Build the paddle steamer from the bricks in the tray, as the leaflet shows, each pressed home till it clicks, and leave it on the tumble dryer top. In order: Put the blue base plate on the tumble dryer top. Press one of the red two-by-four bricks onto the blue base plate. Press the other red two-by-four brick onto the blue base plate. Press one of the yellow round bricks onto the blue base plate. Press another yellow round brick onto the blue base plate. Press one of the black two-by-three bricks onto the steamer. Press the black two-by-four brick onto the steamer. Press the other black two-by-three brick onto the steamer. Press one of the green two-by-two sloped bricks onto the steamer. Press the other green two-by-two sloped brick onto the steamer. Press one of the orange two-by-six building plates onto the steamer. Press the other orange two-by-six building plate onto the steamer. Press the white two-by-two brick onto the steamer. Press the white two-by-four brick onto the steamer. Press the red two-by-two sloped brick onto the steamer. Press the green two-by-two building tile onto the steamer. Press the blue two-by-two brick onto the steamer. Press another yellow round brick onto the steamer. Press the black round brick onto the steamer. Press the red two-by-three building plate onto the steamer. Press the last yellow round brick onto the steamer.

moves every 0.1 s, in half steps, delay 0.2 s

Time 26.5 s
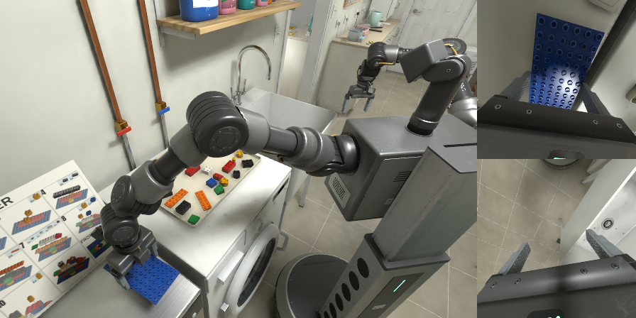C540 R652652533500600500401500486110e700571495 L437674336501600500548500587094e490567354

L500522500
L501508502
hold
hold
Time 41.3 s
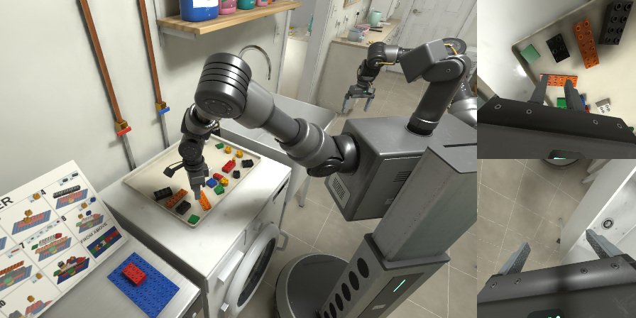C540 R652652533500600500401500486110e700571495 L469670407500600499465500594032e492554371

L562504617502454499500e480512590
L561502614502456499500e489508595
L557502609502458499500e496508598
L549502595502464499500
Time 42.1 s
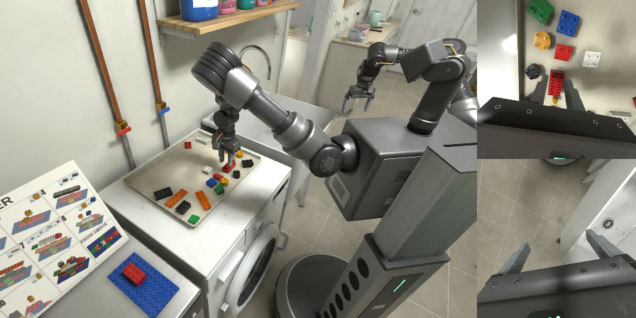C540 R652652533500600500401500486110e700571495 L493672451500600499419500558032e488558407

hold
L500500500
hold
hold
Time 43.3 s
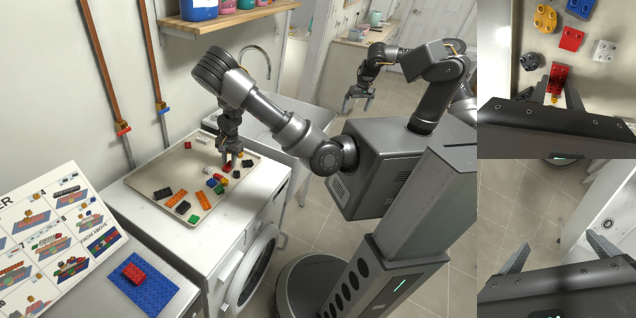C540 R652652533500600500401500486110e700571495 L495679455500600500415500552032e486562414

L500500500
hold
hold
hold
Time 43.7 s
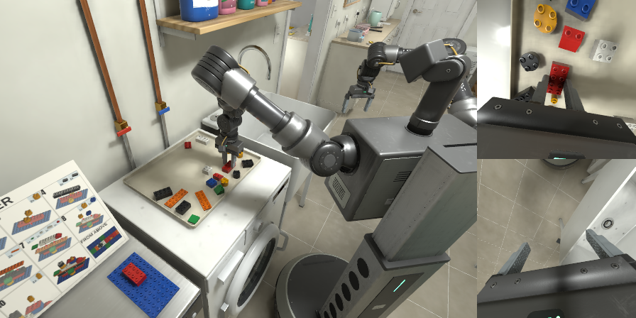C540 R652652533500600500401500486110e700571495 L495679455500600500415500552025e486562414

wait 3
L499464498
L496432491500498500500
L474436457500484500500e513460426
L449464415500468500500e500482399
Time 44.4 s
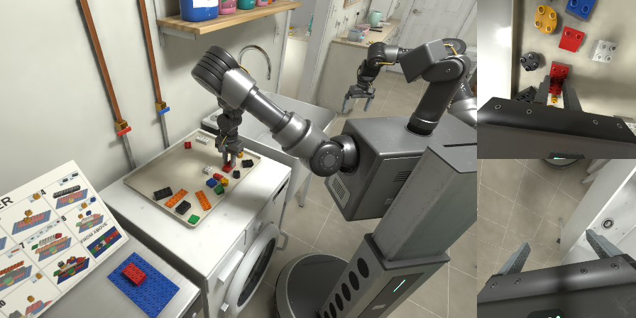C540 R652652533500600500401500486110e700571495 L495676455500600500415500552024e487561412

L432486389500460500500
L430498384500458500500
L433502381498458501500
L436500379498456501500e520494410
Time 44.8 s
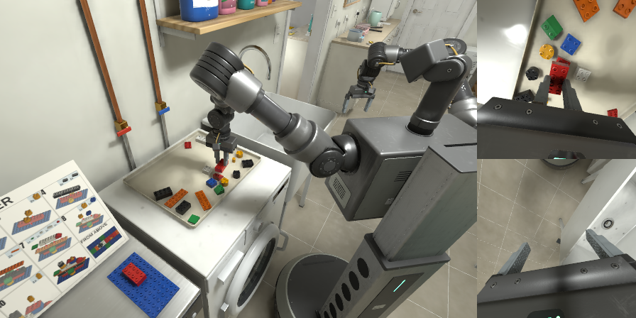C540 R652652533500600500401500486110e700571495 L486667440500600501406500535024e488556392

L439498376498456501500e529490417
L440498373498456501500e531492423
L442502372498456501500e530496430
L444500372498456501500
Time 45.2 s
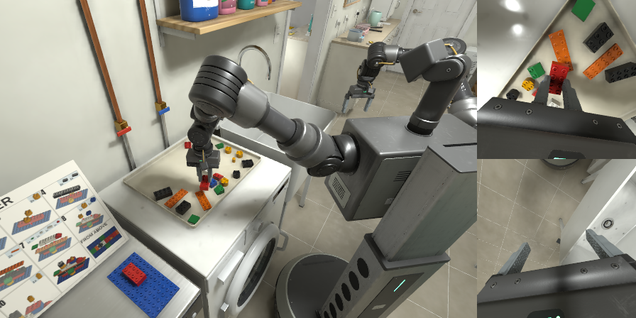C540 R652652533500600500401500486110e700571495 L474667418501600501400501509024e491555371

L449500372498456501500
L452498370498456501500
L456498369498456501500
L459500370498456501500
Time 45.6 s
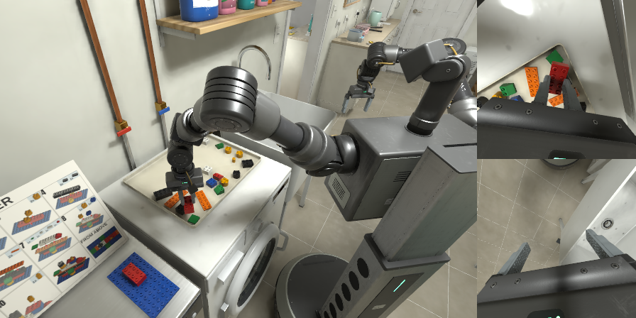C540 R652652533500600500401500486110e700571495 L460667388501600500404501473024e497556357

L460500369498456501500
L465500370498458501500
L469500370499460503500
L473500379499462503500
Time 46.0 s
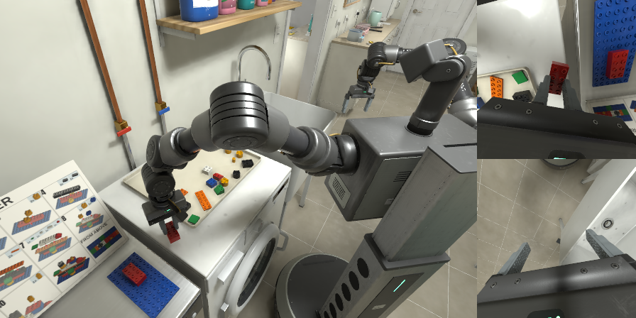C540 R652652533500600500401500486110e700571495 L451667361501600500417501444024e501559347

L478498392500466500500
L482502412500472500500
L487512441498480501500
L493518466498488501500
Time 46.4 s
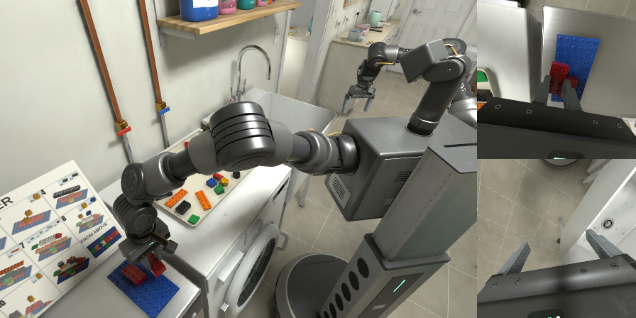C540 R652652533500600500401500486110e700571495 L445667335500600501436501423024e502564339

L497514486
hold
L500500500
hold
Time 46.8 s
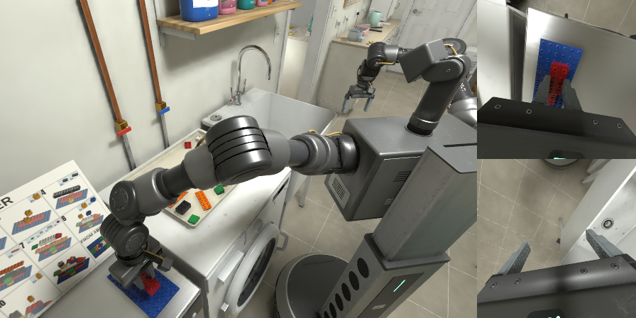C540 R652652533500600500401500486110e700571495 L443670327500600500444500417024e501569337

hold
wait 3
L503502501499500498500
L503506503499502498500
L503516503
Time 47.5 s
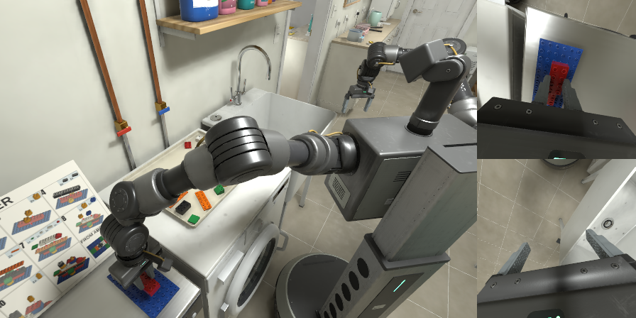C540 R652652533500600500401500486110e700571495 L443670326500600500444500417024e501569337

L501522502
L500522500
L498518501
L498514501
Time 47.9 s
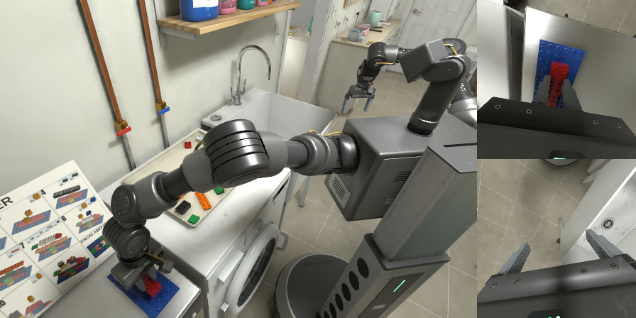C540 R652652533500600500401500486110e700571495 L444674327501600500444500417024e500570336

L500510500
L500508500
L500510500
L500516500
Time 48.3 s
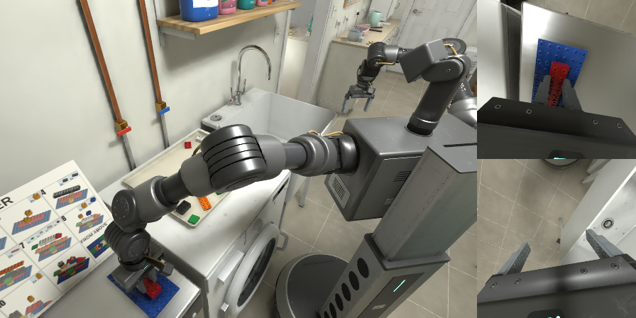C540 R652652533500600500401500486110e700571495 L444677327501600500443500417024e499573336

L503520501
L501528502499500498500
L500534500
L500532500
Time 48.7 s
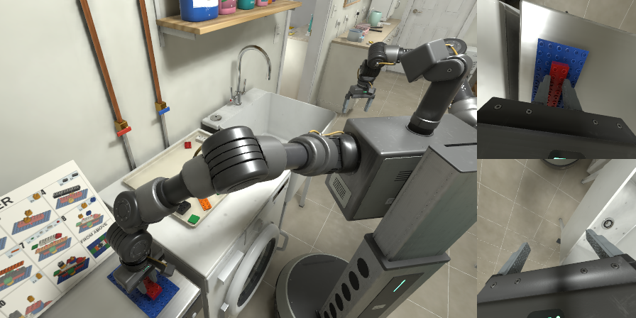C540 R652652533499600500401499486110e700571495 L444677327500600500444499417024e498574335

hold
hold
hold
L501514502
L503502501501500497510
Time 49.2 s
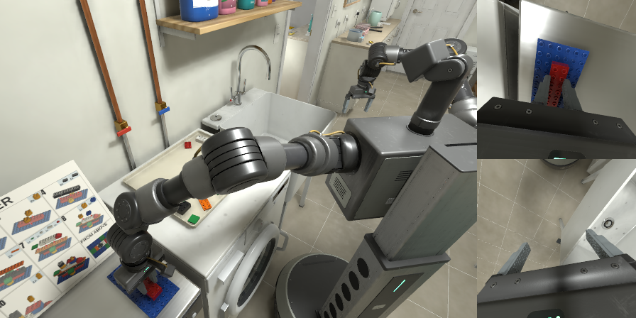C540 R653652533499600500401499486110e700571495 L444678327500600500444499417024e498575336

L502500499501500497508
L502500499
hold
L501492502
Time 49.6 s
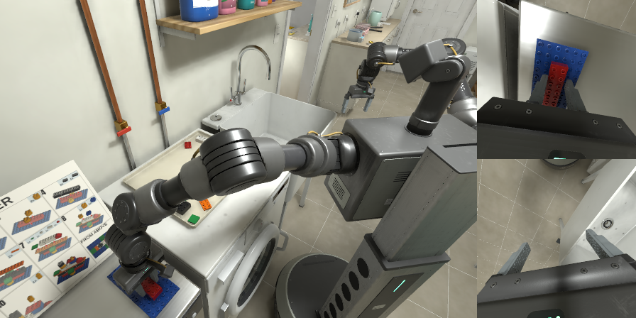C540 R652652533500600500401500486110e700571495 L444678327501600500444500417034e499574335

L500466500
L503442507500504500500
L522450543500520500500e520446522
L541474585500538500500
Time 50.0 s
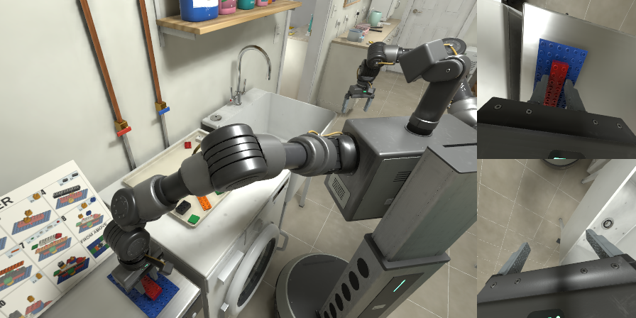C540 R652652533500600500401500486110e700571495 L444674327501600500444500417032e499572336

L550492607500548500500
L550500614500552500497
L551506615502554499500
L553506617502554499500
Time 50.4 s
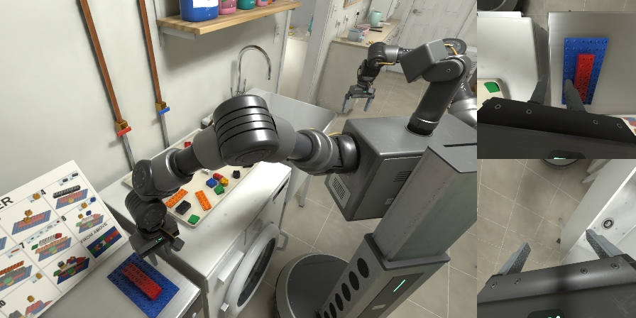C540 R652652533500600500401500486110e700571495 L451669342501600499426500433032e503561341

L553504617502554499500
L553502615502554499500
L553504615502552499500
L553506615502552499500
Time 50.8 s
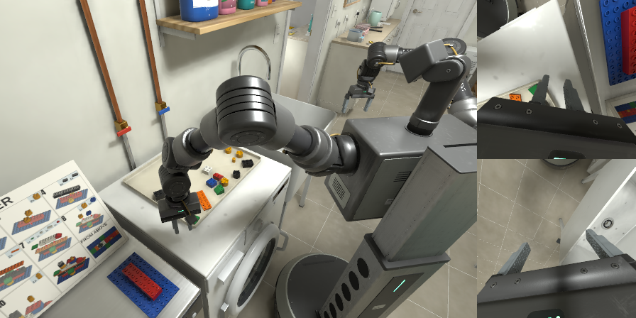C540 R652652533500600500401500486110e700571495 L463670369500600499404500471029e503555347

L552506613500552500500
L553504615500554500500
L553504617502554499500
L553504615502552499500
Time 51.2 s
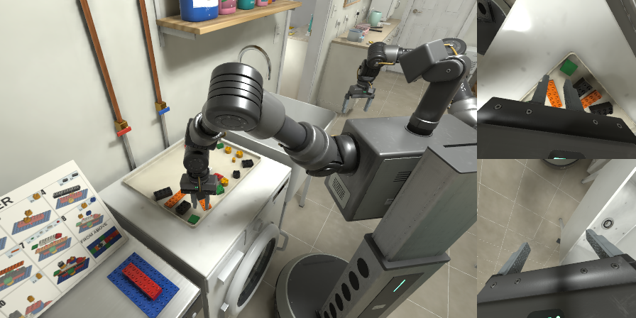C540 R652652533500600500401500486110e700571495 L474671393500600499400500509029e499554357

L550504609502550499500
L545504601502546499500
L539504588502540499500
L533506571500532500500e479510567
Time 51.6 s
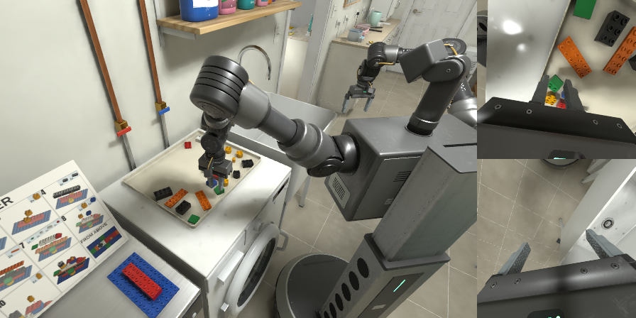C540 R652652533500600500401500486110e700571495 L485671416500600499411500545029e491555372

L522512549500522500500e482512552
L511518528502512499500e485516532
L504516511
hold
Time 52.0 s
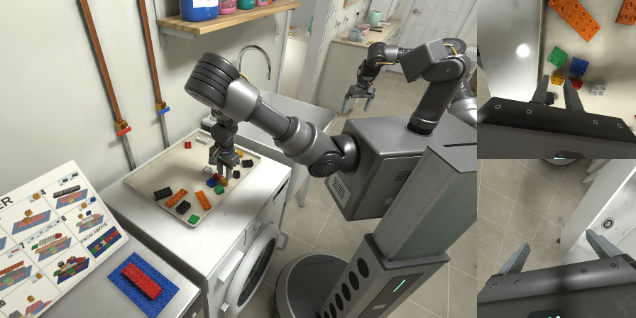C540 R652652533500600500401500486110e700571495 L491673430500600499422501563029e486558386

hold
hold
hold
hold
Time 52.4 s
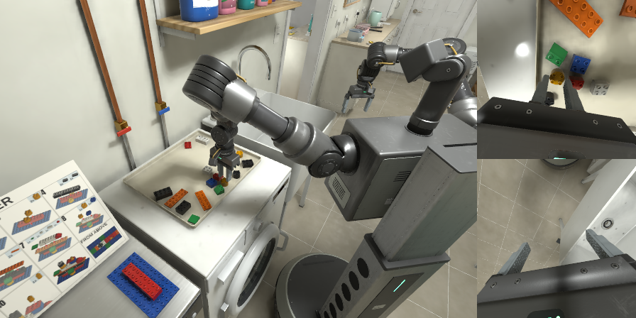C540 R652652533500600500401500486110e700571495 L492675430500600500423500564029e485560388

hold
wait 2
L501510502
L501520502501498502500
L499520503
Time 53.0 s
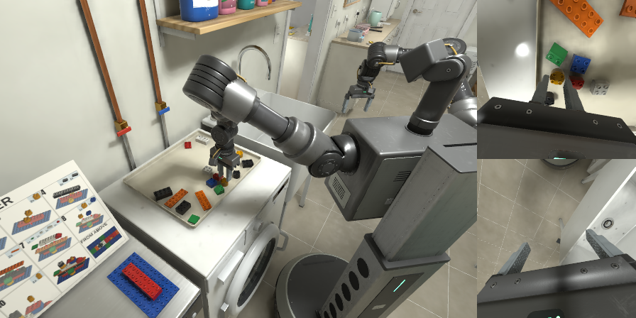C540 R652652533500600500401500486110e700571495 L492675431500600500423500564029e485560388

L498514501
L500506500
hold
hold
